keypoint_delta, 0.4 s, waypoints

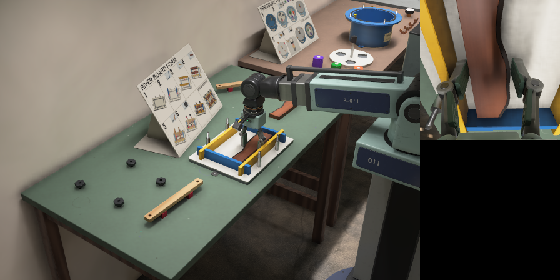R 133 963 1483, 0 100 0, -81 0 58, 54. Base. Camera 994, -1 54 84, 100 1 0

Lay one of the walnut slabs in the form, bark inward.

R500501500508499494491499506 B500500500
